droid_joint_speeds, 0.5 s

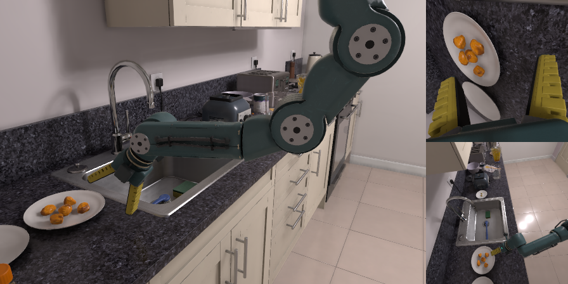R joints -100 -33 54 66 0 -48 90, -17 441 70, -11 61 -78, 13 -77 -62, 92. Torso joints 603. Base. Camera -552 -91 459, 86 40 -33, 42 -91 -1

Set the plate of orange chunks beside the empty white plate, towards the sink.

done
